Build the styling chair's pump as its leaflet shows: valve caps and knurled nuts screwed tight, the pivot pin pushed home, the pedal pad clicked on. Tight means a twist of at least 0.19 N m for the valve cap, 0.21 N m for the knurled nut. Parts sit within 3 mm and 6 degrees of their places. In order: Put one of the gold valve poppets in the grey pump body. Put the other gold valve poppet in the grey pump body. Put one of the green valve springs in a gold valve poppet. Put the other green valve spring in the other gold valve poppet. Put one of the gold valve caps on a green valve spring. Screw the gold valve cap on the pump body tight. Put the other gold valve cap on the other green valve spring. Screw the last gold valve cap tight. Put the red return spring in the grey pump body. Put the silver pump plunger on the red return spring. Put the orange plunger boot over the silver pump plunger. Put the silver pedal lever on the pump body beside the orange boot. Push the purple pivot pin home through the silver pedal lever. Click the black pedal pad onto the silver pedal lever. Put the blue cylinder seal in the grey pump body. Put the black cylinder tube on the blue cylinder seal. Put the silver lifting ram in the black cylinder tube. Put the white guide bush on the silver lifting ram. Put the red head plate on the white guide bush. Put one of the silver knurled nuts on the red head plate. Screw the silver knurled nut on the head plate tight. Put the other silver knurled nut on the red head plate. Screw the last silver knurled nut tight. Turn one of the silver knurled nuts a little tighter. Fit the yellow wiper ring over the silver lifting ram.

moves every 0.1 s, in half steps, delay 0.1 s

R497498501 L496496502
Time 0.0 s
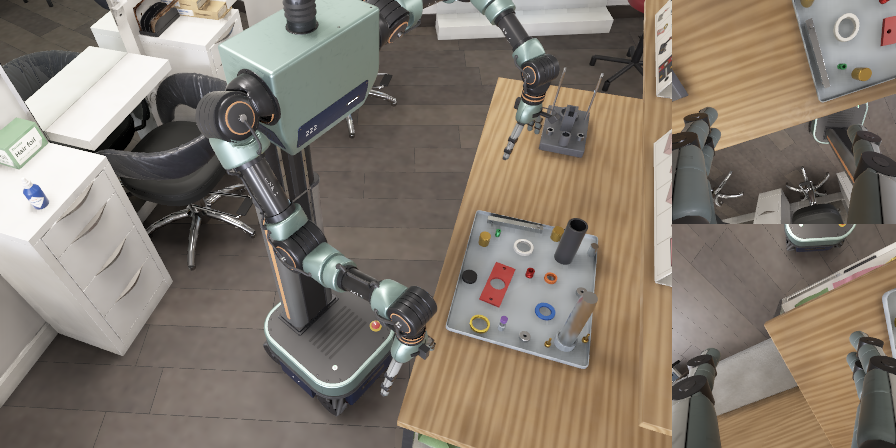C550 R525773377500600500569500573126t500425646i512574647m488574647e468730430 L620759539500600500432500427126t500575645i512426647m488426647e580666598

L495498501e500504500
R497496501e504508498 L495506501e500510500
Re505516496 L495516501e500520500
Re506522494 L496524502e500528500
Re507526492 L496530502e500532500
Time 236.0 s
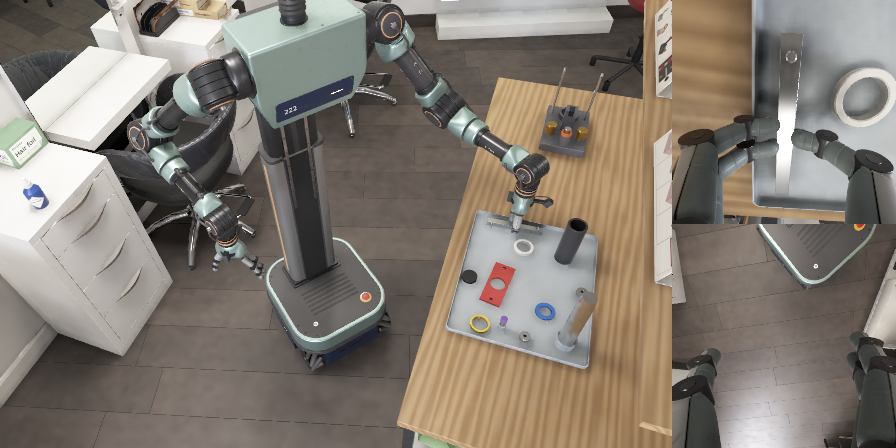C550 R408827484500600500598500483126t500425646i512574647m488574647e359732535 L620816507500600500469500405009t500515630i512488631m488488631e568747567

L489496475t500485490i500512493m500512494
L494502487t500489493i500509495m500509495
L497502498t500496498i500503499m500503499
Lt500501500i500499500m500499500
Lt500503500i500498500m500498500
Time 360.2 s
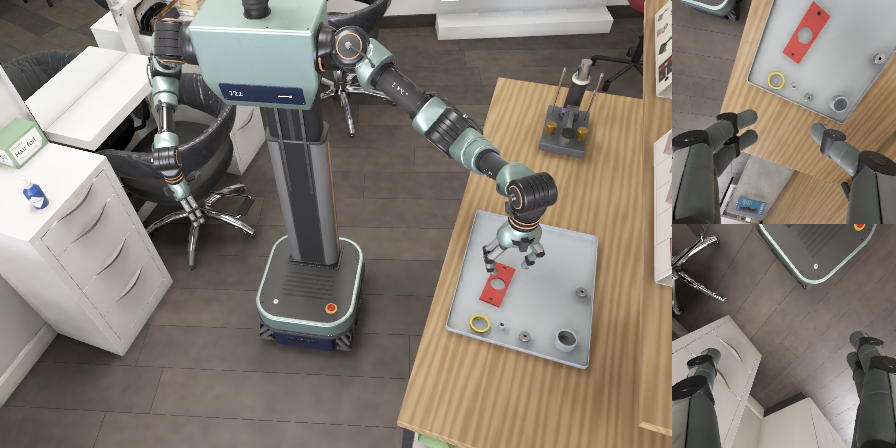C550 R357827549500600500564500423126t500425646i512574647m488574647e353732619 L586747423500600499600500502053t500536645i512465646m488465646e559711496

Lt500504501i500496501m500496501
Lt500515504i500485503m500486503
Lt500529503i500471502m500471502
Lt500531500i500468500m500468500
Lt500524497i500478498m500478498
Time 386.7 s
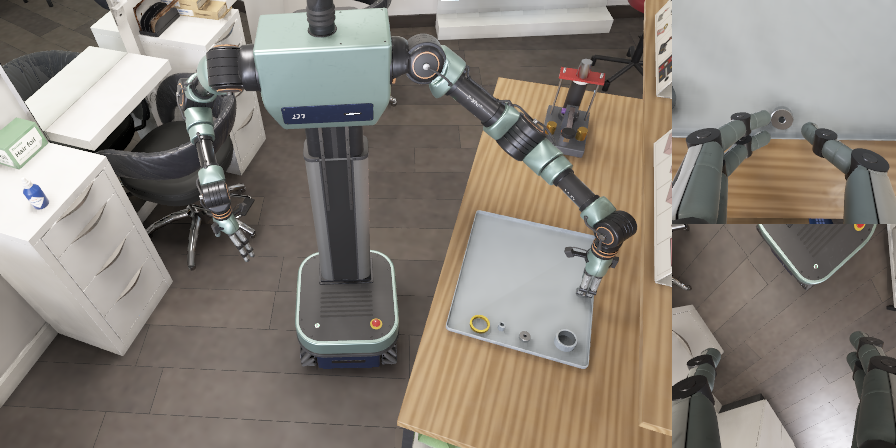C550 R401827509500600500577500436126t500425646i512574647m488574647e384732578 L653808447500600500537500593029t500526645i512479646m488479646e607728509

hold
L499496502
L499500502
L499514502501502498500i500499500
L497528501
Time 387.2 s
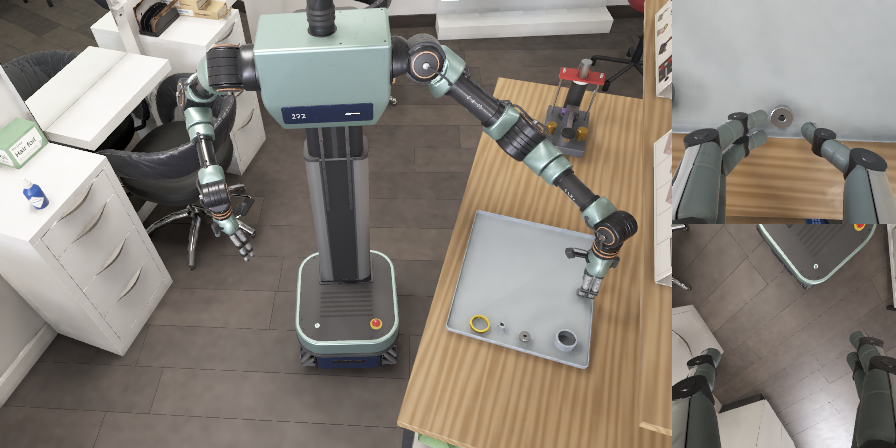C550 R401827509500600500576500436126t500425646i512574647m488574647e384732578 L653808447500600500535500594033t500526645i512476647m488475647e606728508

L497530501
L499526502t500496500i500504500m500505500
L499516502t500489500i500511500m500511500
Lt500496499i500503499m500503499
L499500502t500498500i500502500m500503500
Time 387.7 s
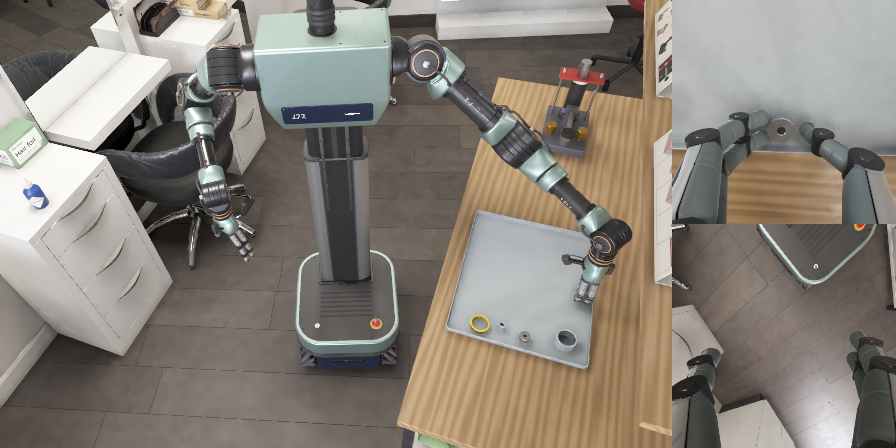C550 R401827509500600500576500436126t500425646i512574647m488574647e384732578 L653815447500600500536500593026t500522646i512478647m488479647e603729503

Lt500498499i500502499m500502499
Lt500492498i500507499m500507499
Lt500486496i500511497m500511497
L499494502t500485494i500512496m500512496
L496478502
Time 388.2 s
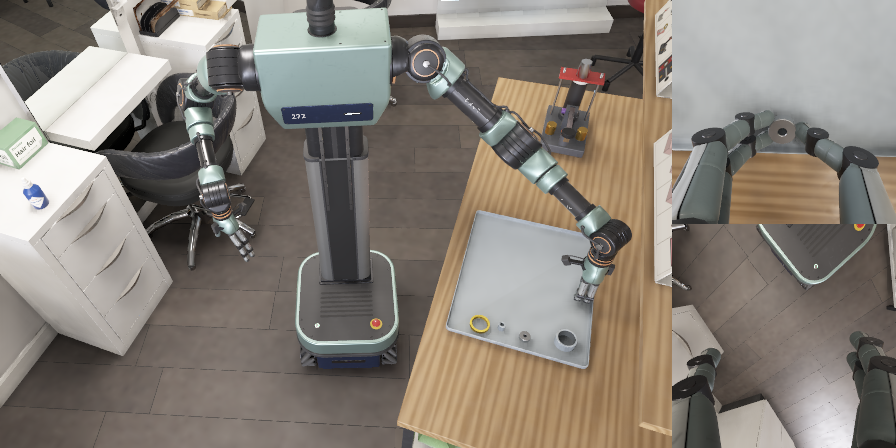C550 R401827509500600500577500436126t500425646i512574647m488574647e384732578 L653816447501600500536500593018t500518645i512483646m488483646e603729503

L493460505m500512496
L476448509500496500500
L459446516500492500500t500487495
L450436511499490502500
L448422498499490502500
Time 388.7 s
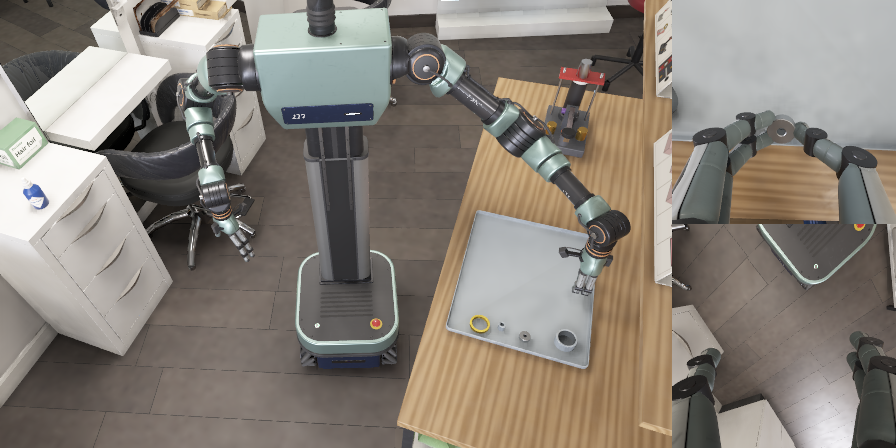C550 R401827509500600500577500436126t500425646i512574647m488574647e384732578 L648806449501600500533499594016t500517644i512483646m488483646e608728515

L453410482499490502500
L463406472501488503500
L468402468502488501500
L469402466500488500500
L468402468499488502500
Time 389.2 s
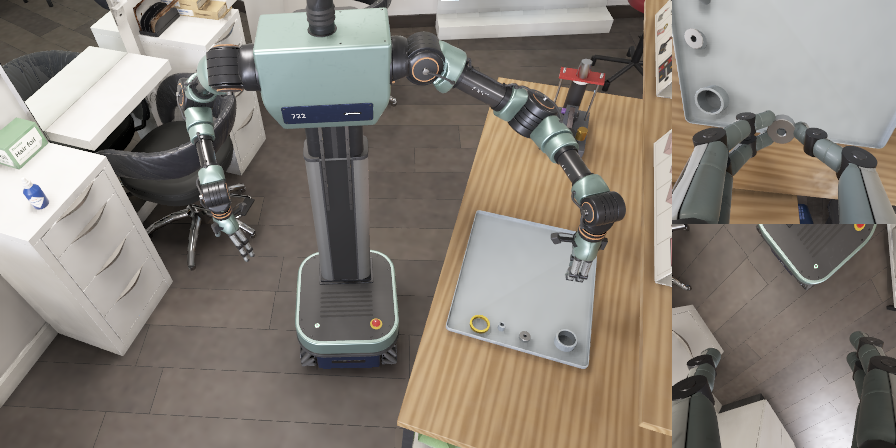C550 R401827509500600500576500436126t500425646i512574647m488574647e384732578 L637783444501600500524500597016t500517645i512483646m488483646e615719520

L468402468499488502500
L468408470500490500500
L468410470500490500500
L476428477502490501500
L482446483
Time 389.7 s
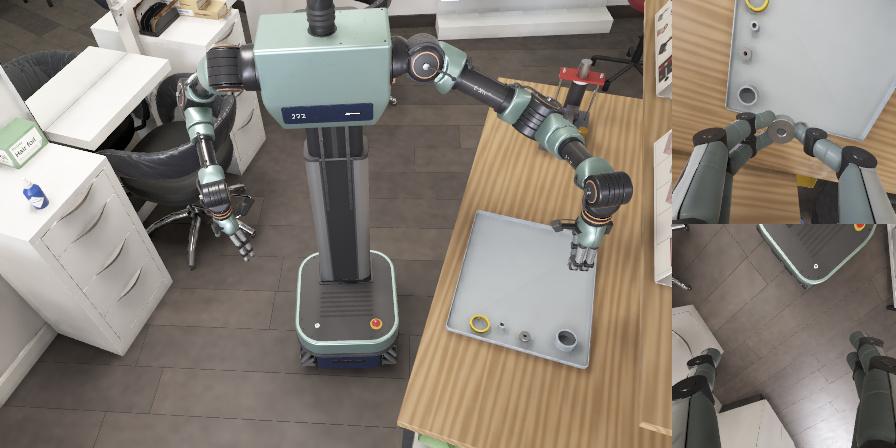C550 R401827509500600500577500436126t500425646i512574647m488574647e384732578 L629758435501600500514500599016t500517645i512483646m488483646e615716512

L491470492500498500500
hold
hold
hold
hold
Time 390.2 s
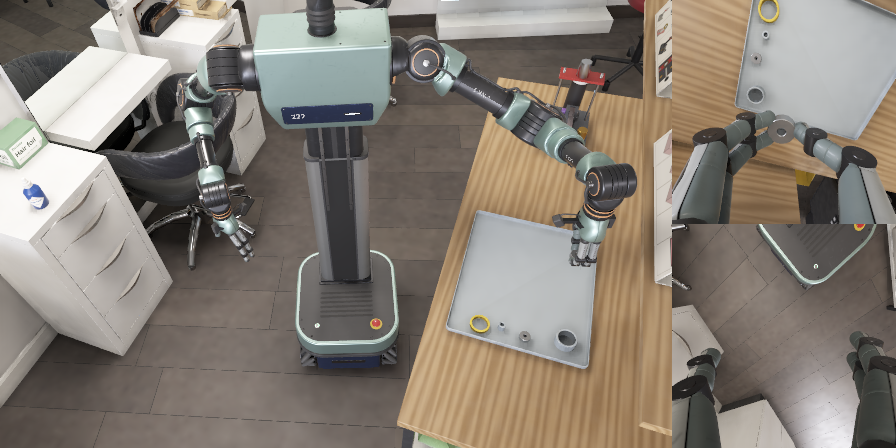C550 R401827509500600500576500436126t500425646i512574647m488574647e384732578 L627751432500600500511500599016t500517645i512483646m488483646e613716507

hold
B499501501
B493503506
B484506513
B474509521
B465513529
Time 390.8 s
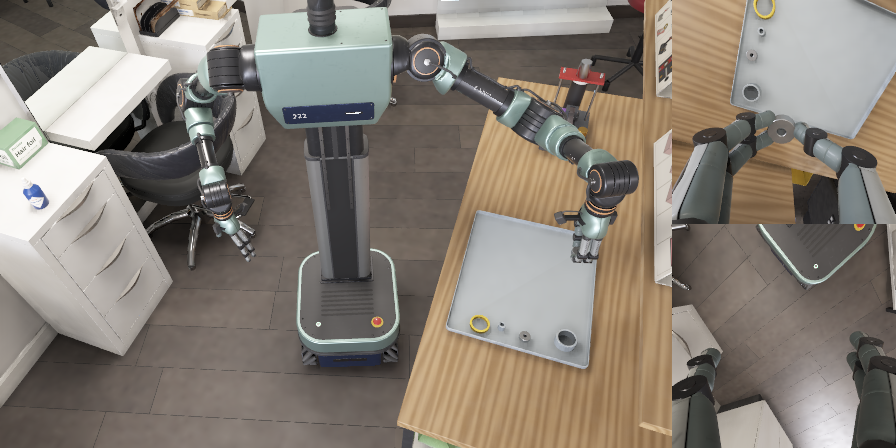C550 R402827510500600501578500437126t500425646i512574647m488574647e385732579 L630751437500600501509499600016t500517645i512483646m488483646e615716512

B458516535
B450519540
B444520545
B439521550
B438522552
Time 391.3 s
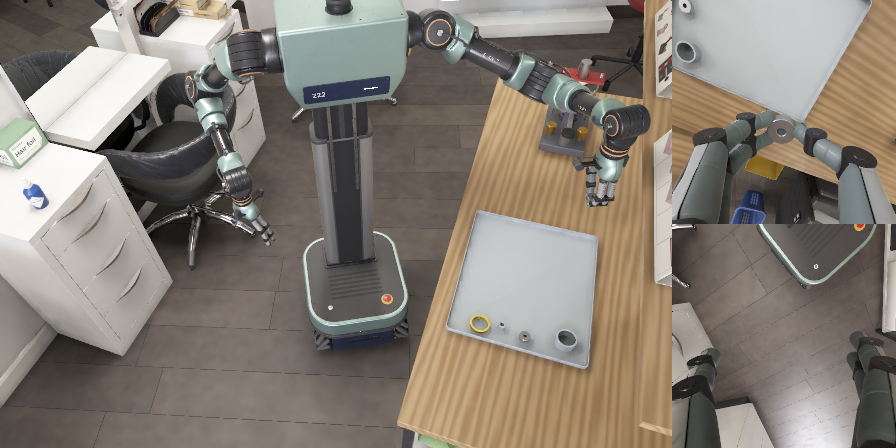C550 R417827523500600500586500448126t500425646i512574647m488574647e389732589 L652751482500600501495499600016t500517645i512483646m488483646e627716555

B437522552
Li500510497m500513495 B435523553
B435523553
B440521550
B444520547
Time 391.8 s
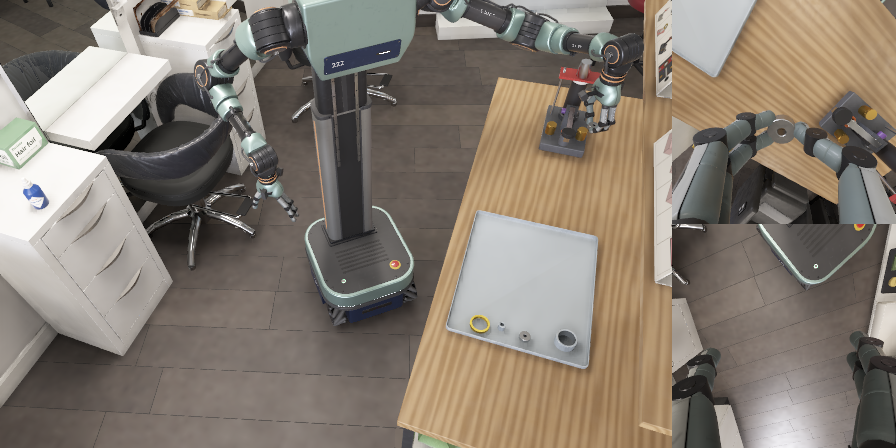C550 R433827546500600500594500466126t500425646i512574647m488574647e394732604 L672751551500600500476500597016t500517645i512484646m488483646e634716617

B450518542
B457516536
L497498494 B464513529
B473510522
B483506514
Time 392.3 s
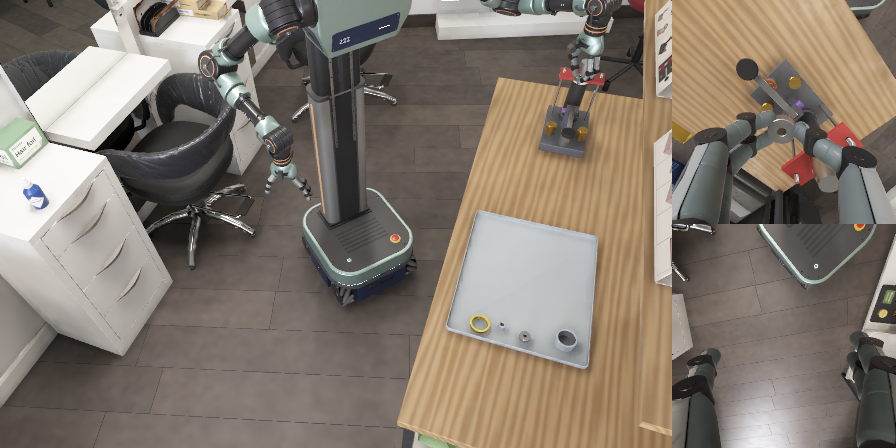C550 R442827564500600500598500480126t500425646i512574647m488574647e395732616 L678751606500600500462500592016t500517645i512484646m488483646e630716664

B492503508
hold
hold
hold
hold
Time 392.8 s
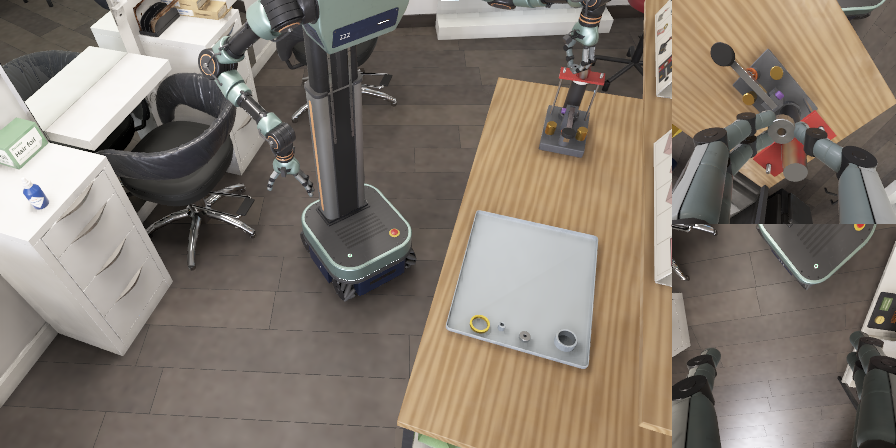C550 R444827567500600500599500483126t500425646i512574647m488574647e395732618 L678751615500600500459500591016t500517645i512484646m488483646e629716672

hold
hold
hold
hold
L519494504
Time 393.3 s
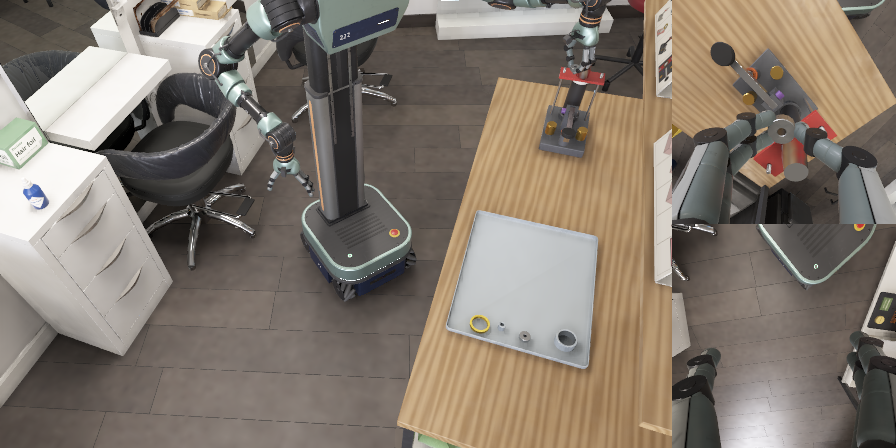C550 R444827567500600500599500483126t500425646i512574647m488574647e395732618 L678751615500600500459500591016t500517645i512484646m488483646e629716672

L542490508
L566486513
L582484517
L582488517
L573494517
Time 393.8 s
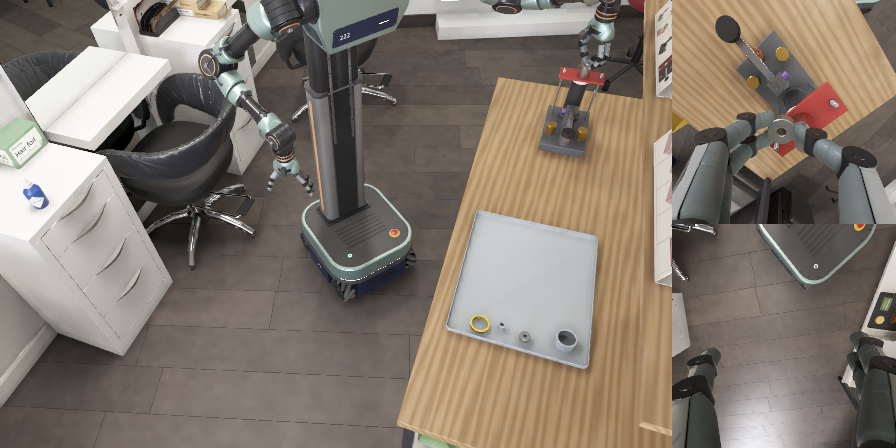C550 R444827567500600500599500483126t500425646i512574647m488574647e395732618 L692749617499600500459500591016t500517645i512484646m488483646e631714662

L549502514499498497500
L530510512500492496500
L518520513499484495500
L512526511494480494500
L505530512493480496500
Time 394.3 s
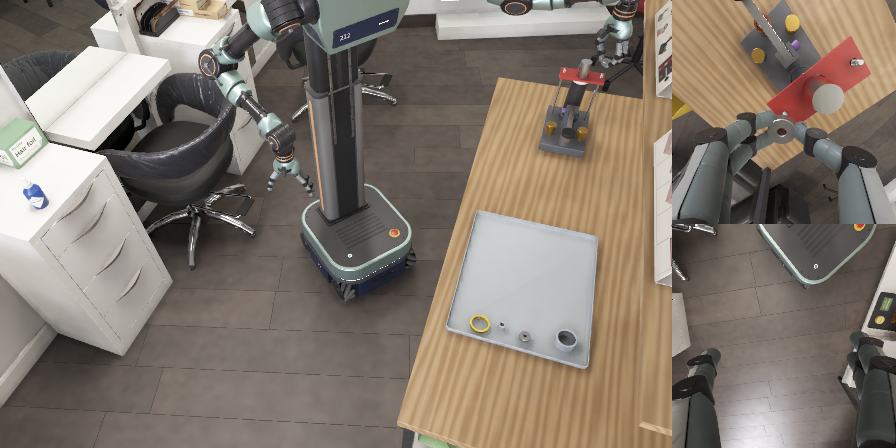C550 R444827567500600500599500483126t500425646i512574647m488574647e395732618 L704752620501600499454501589016t500517645i512484646m488483646e633709653

L500526509495484497500
L498514503
hold
hold
hold
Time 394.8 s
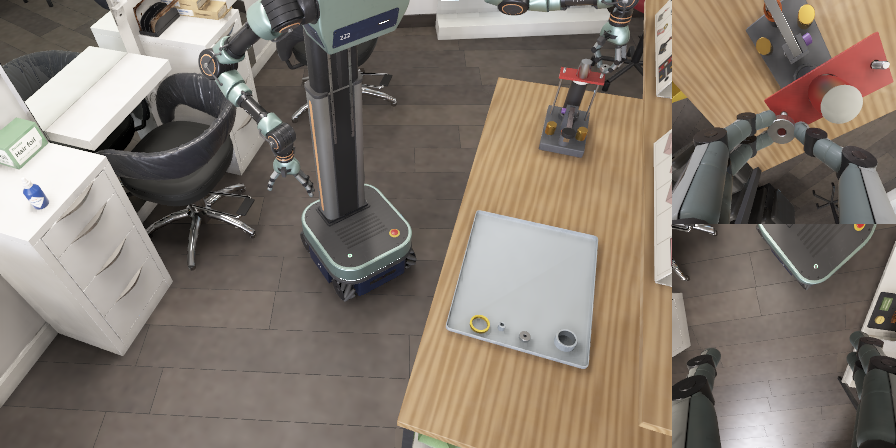C550 R444827567500600500599500483126t500425646i512574647m488574647e395732618 L706757622503600496444505583016t500517645i512484646m488483646e632711657

hold
L496502502
L496506502
L497508501
L497508501
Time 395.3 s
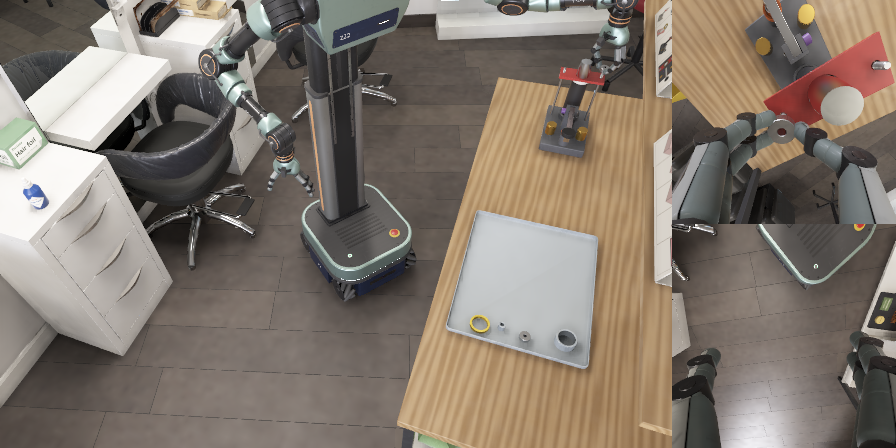C550 R444827567500600500599500483126t500425646i512574647m488574647e395732618 L705758622503600496445505583016t500517645i512484646m488483646e632712657

L497508501
L497508501
L497508501
L496508502
L496510502
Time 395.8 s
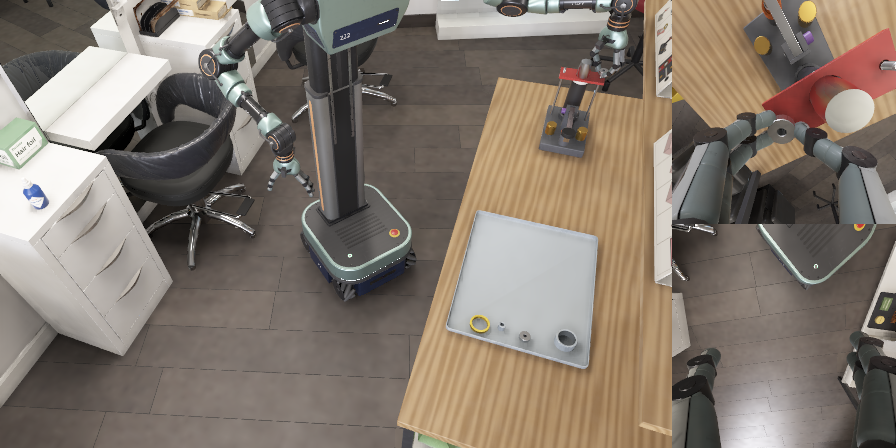C550 R444827567500600500599500483126t500425646i512574647m488574647e395732618 L705761622503600496445505583016t500517645i512484646m488483646e632713657

L497506501
L497496501
hold
hold
hold
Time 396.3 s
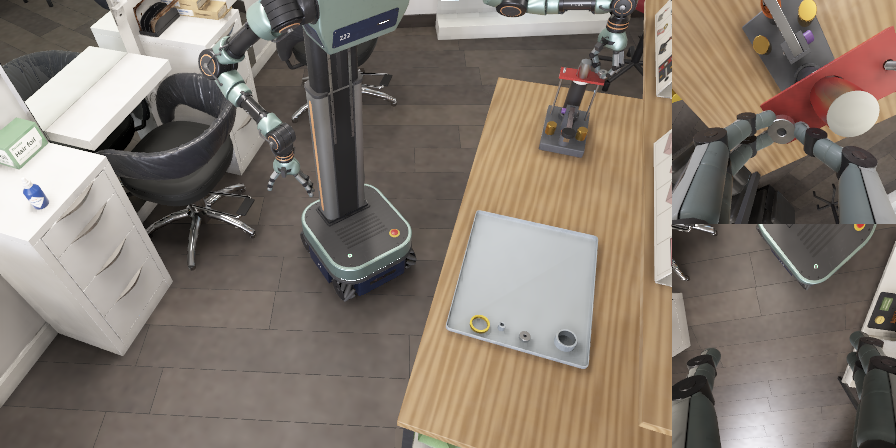C550 R444827567500600500599500483126t500425646i512574647m488574647e395732618 L705763622503600496445505583016t500517645i512484646m488483646e632713657

hold
hold
L497498501500506500500
L499498502500544500500t500488496
L499498502500584500500
L499498502500602500500
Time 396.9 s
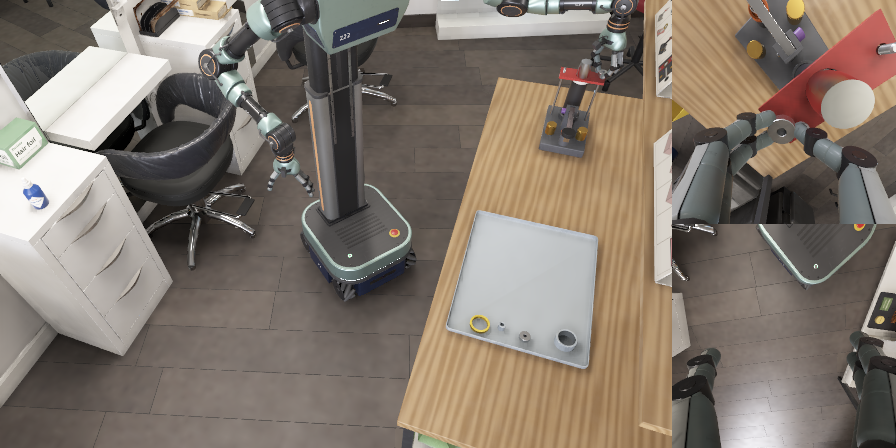C550 R444827567500600500599500483126t500425646i512574647m488574647e395732618 L706763622502600495464505593016t500517645i512484646m488483646e632712656

L499498502500608500500t500489496i500508497m500511496
L500498500500610500500
L500498500500610500500
L498498499501610498500
L498498499501608498500
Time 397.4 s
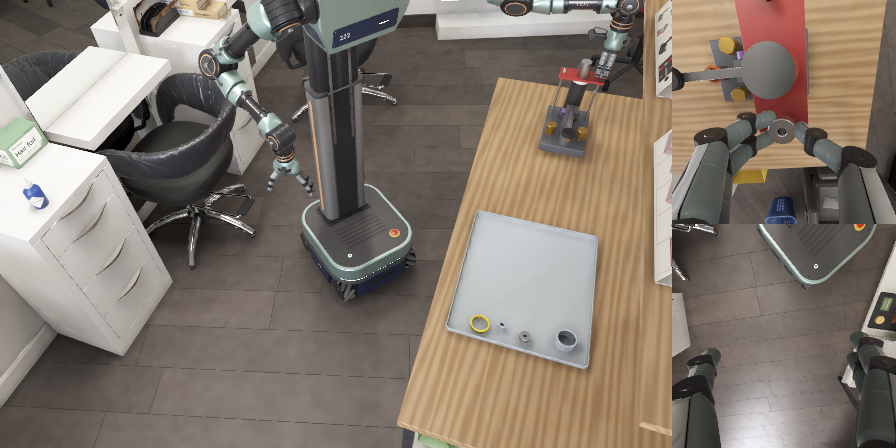C550 R444827567500600500599500483126t500425646i512574647m488574647e395732618 L706763622497600496559505581016t500517645i512484646m488483646e633709651

L498498499500582500500t500495498i500504499m500505498
L497498501500538500500t500501500i500499500m500499500
L497498501503482499500t500502500i500498500m500498500
L496498502503430499500t500502500i500497500m500497500
L496498502503400499500t500503500i500496500m500496500
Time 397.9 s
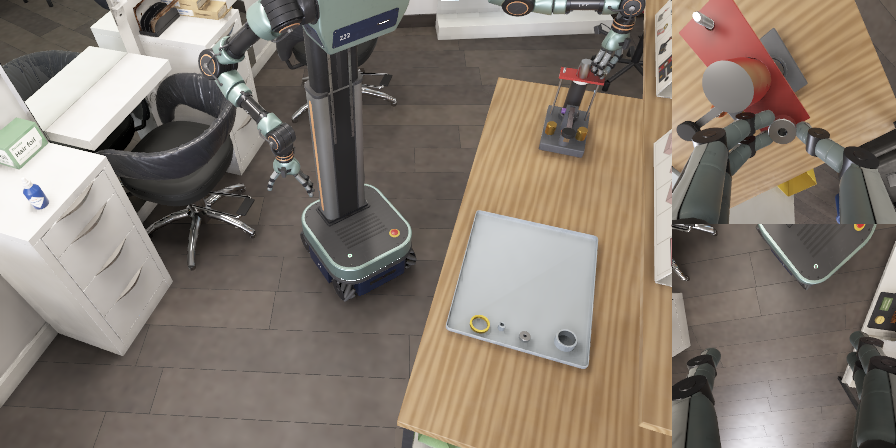C550 R444827567500600500599500483126t500425646i512574647m488574647e395732618 L706763622496600498581504558021t500520645i512482646m488482646e633707648

L496498502504394500500t500504500i500495500m500495500
L496496502505394499500t500504500
L495496501504390498500t500502500
L495496501502392497500t500496500i500504500m500504500
L496496500501390498500
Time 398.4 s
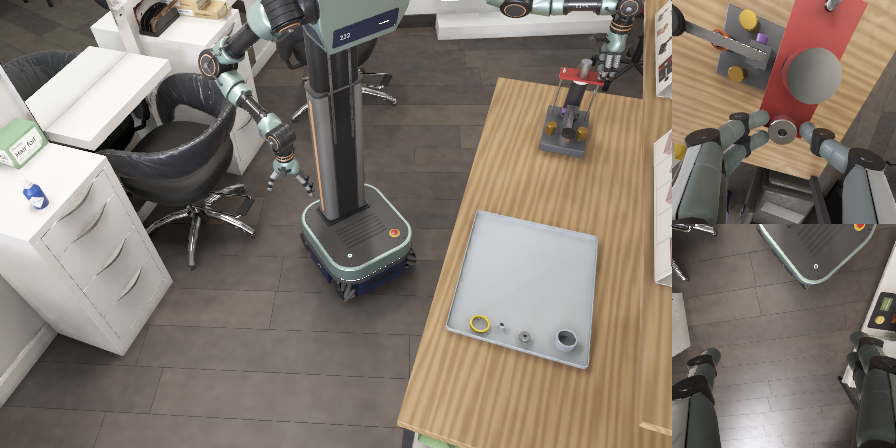C550 R444827567500600500599500483126t500425646i512574647m488574647e395732618 L706763622499600500496500600030t500524645i512477646m488477646e632710651

L497496501501396498500
L497498501501430498500t500496500i500504500m500501500
Lt500496500i500504500m500499500
L497498501500532500500t500499500i500501500m500501500
L499498502500582500500t500496498i500503499m500504499
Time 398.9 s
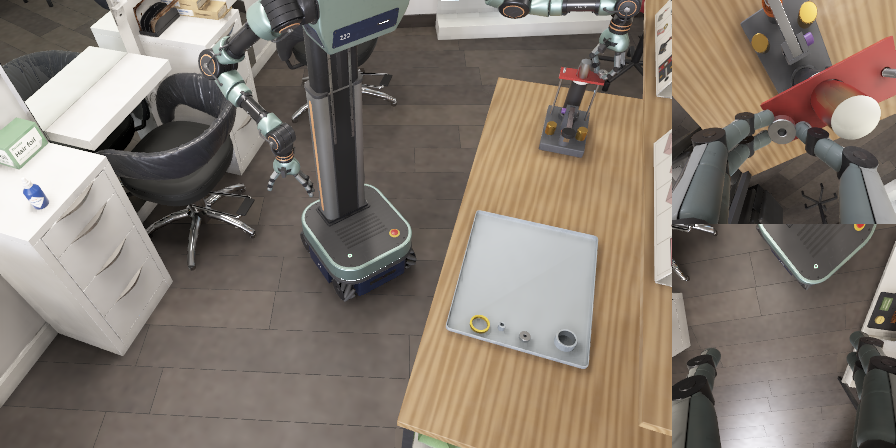C550 R444827567500600500599500483126t500425646i512574647m488574647e395732618 L705763622500600500441500581021t500519646i512482647m488480647e632711652

L499498502500608500500t500492497i500506498m500507498
L499498502500614500500t500488495i500509497m500510497
L499496502500612500500t500490496i500507497m500508497
L500496500500614500500t500489496i500508497m500509497
L500496500500612500500
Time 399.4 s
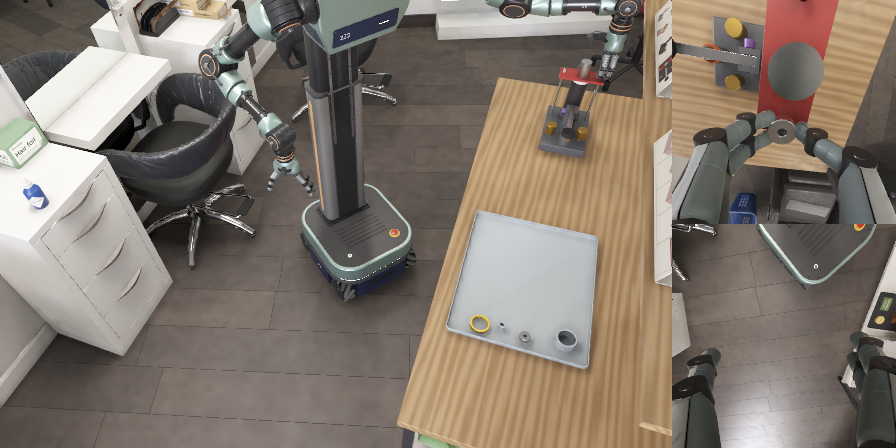C550 R444827567500600500599500483126t500425646i512574647m488574647e395732618 L706763622500600500536500593018t500518645i512483646m488482646e632711651

L498496499500614500500t500491497i500506498m500508498
L498496499500592500500t500495498i500504499m500504499
L497496501500546500500t500499500i500501500m500501500
L497496501501492498500t500501500i500499500m500499500
L496496502501436498500t500502500i500497500m500497500
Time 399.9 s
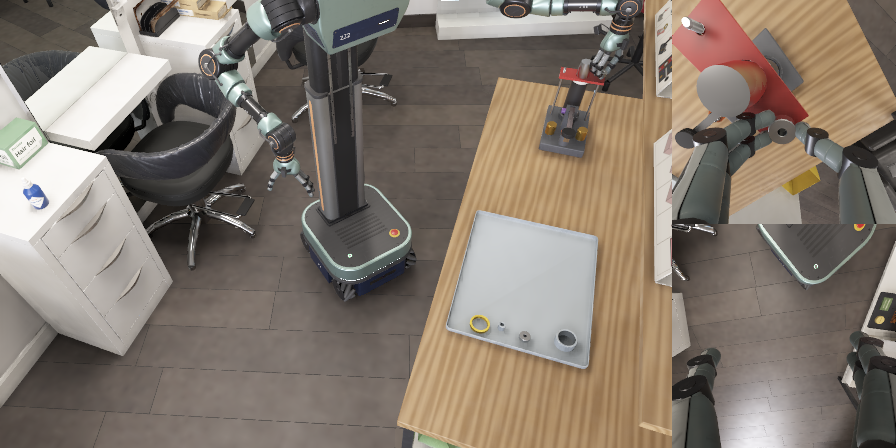C550 R444827567500600500599500483126t500425646i512574647m488574647e395732618 L706763622500600500588500547019t500519645i512483646m488481646e632710650

L496498502500400500500t500504500i500496500m500496500
L496498502498390499500m500497500
L495498501498388499500
L495496501500388500500t500502500i500498500m500499500
L496496502500388500500t500496500i500504500m500505500
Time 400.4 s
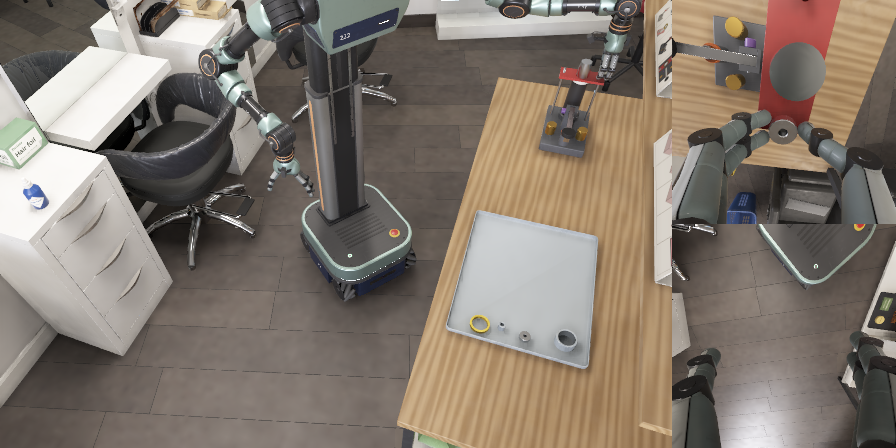C550 R444827567500600500599500483126t500425646i512574647m488574647e395732618 L706763622500600500516500599027t500523645i512479646m488478646e632711652

L496498500500386500500
L496498500500394500500
L497498501500434500500t500495500i500505500m500501500
L496496502500476500500t500498499i500501499m500503499
Lt500493497i500505498m500506498
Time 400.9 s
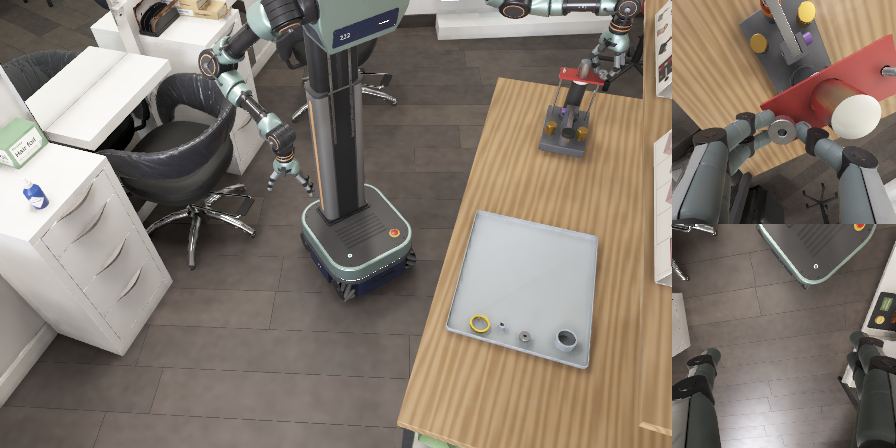C550 R444827567500600500599500483126t500425646i512574647m488574647e395732618 L705763622499600500439499579020t500519646i512483647m488481647e632711651

Lt500492496i500506497m500508497
L499496502498508499500t500493497i500506498
L499496502498546499500t500493498i500506498m500508498
L499496502500588500500m500507498
L499496502500608500500
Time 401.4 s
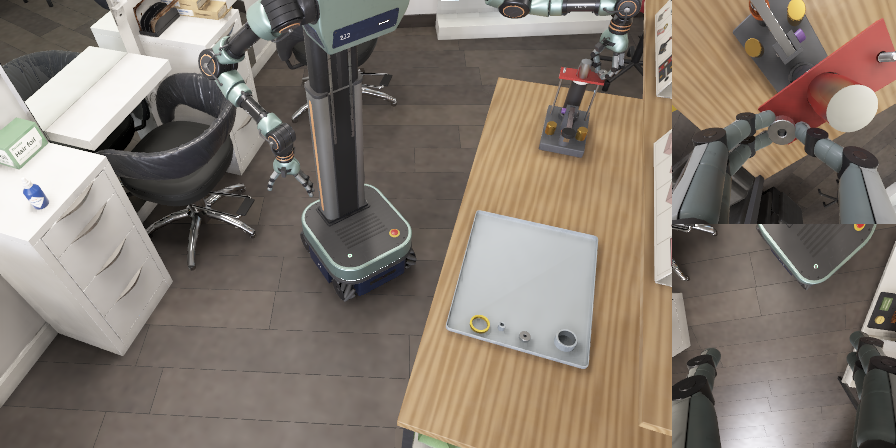C550 R444827567500600500599500483126t500425646i512574647m488574647e395732618 L705763622500600500459500591018t500518645i512483646m488482646e632711652

L499496502500610500500t500491497i500507498m500508498
L499496502501612498500i500506498m500507498
L500496500501614498500t500490496i500507498m500508497
L500496500500612500500t500489496i500508498m500510497
L498496499500612500500
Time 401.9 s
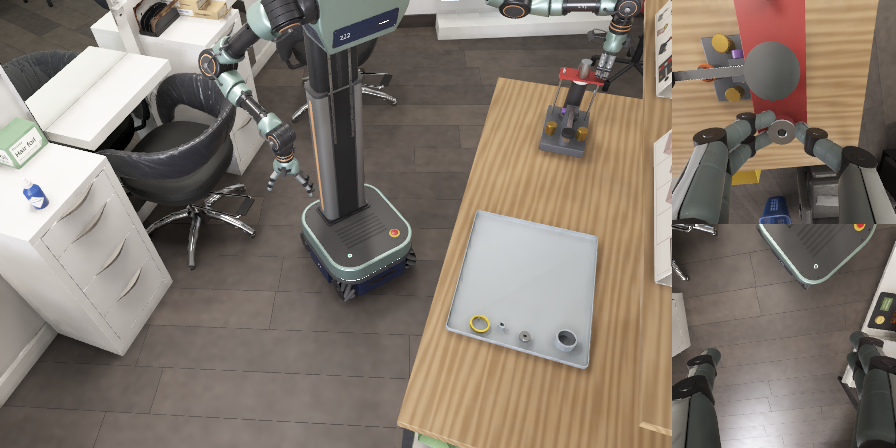C550 R444827567500600500599500483126t500425646i512574647m488574647e395732618 L706763622500600501558500581017t500518645i512484646m488482646e632711651

L498496499500582500500t500495499i500504499m500504499
L498496499500536500500t500501500i500499500m500499500
L497496501500480500500t500502500i500498500m500498500
L497498501500426500500t500503500i500497500m500497500
L496498502500396500500t500503500i500496500m500496500
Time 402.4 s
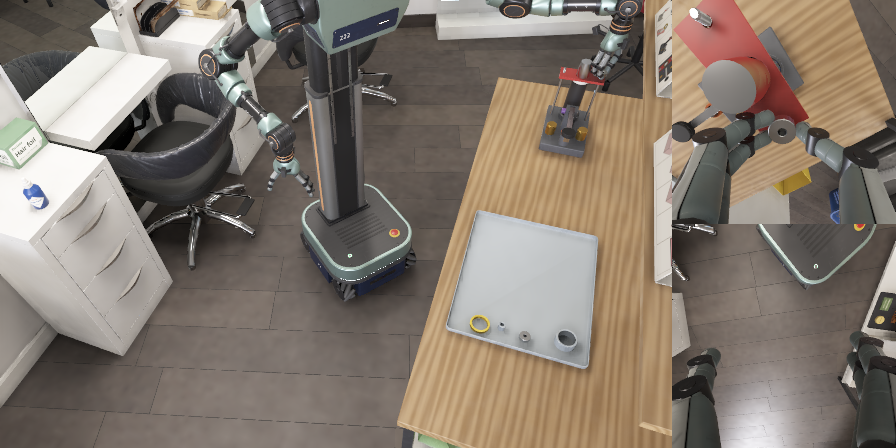C550 R444827567500600500599500483126t500425646i512574647m488574647e395732618 L706763622500600500581500559021t500520645i512482646m488481647e632710651

L496498502500388500500t500503500m500496500
L496498502500388500500
L495496501500388500500t500502500i500498500
L495496501500388500500t500495500i500505500m500505500
L495498501498388499500t500495500i500505500
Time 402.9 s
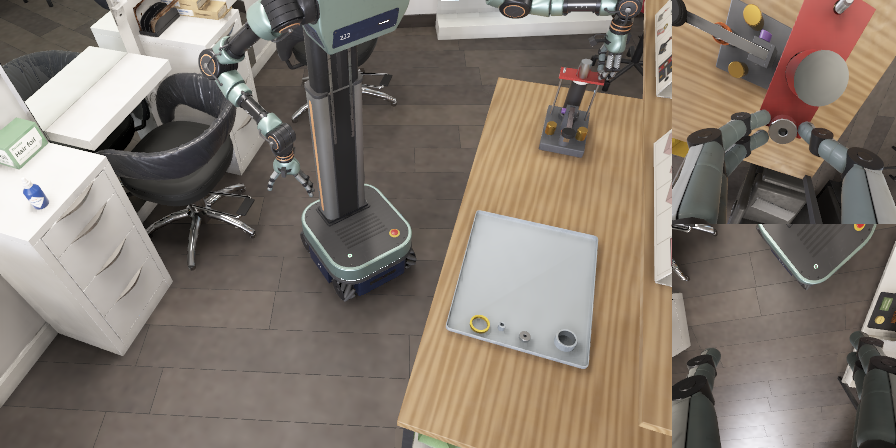C550 R444827567500600500599500483126t500425646i512574647m488574647e395732618 L706763622499600500490500600028t500523645i512478647m488477647e632710651

L495498501498402499500t500495500m500505500
L497498501500444500500t500495500i500505500m500506500
L499498502500494500500t500497499i500502499m500503499
L499498502500552500500t500492497i500506498m500507498
L499498502501594498500t500491496m500506497
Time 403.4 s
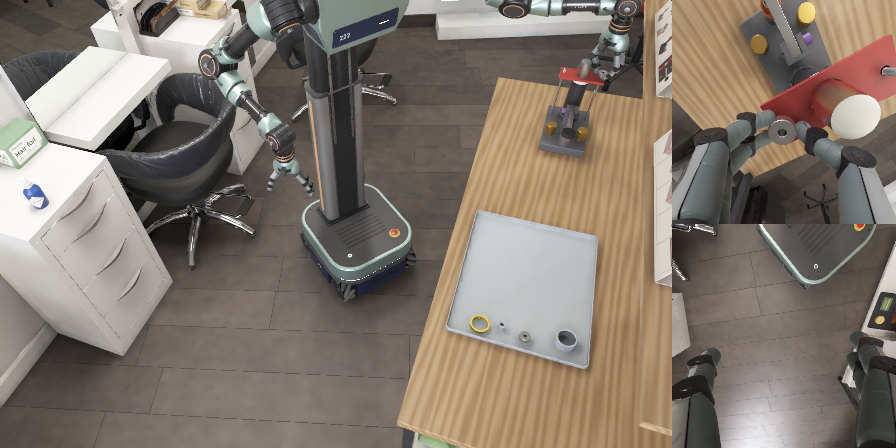C550 R444827567500600500599500483126t500425646i512574647m488574647e395732618 L705763622500600500445500584019t500519646i512483647m488482647e632711652

L499498502500610500500i500506498
L499496502500612500500t500490497i500507498m500507498
L500496500500612500500t500490496i500509497m500508497
L500496500500614500500t500488496i500510497m500510497
L498496499500614500500t500487495
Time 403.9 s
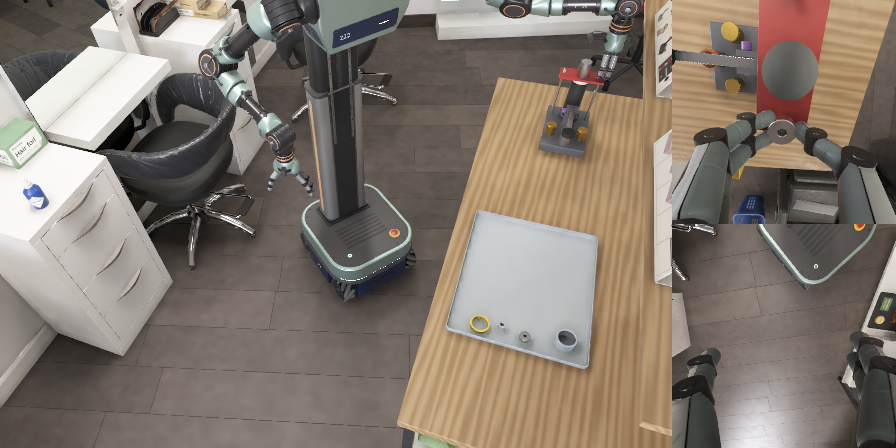C550 R444827567500600500599500483126t500425646i512574647m488574647e395732618 L706763622499600500542500591017t500518645i512484646m488482646e632710651

L498496499501610498500t500489496i500509497m500508497
L498496499501576498500t500495498i500503499m500503499
L497496501500530500500t500501500i500499500m500499500
L497496501500470500500t500502500i500498500m500498500
L496496502500418500500t500503500i500497500m500497500
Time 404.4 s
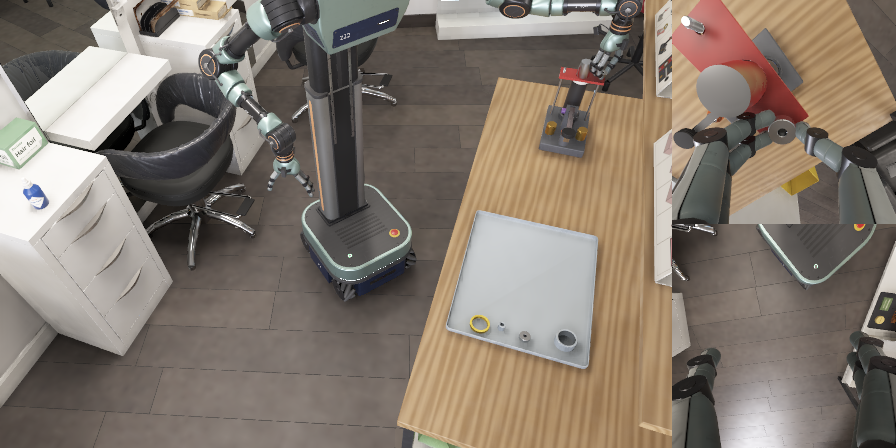C550 R444827567500600500599500483126t500425646i512574647m488574647e395732618 L706763622500600500587500548019t500519645i512483647m488482646e632710651

L496498502498392499500t500504500i500496500m500496500
L496498502498388499500t500504500i500495500m500496500
L496498502500386500500t500504500
L495496501500386500500t500502500
L495496501500388500500t500495500i500505500m500505500
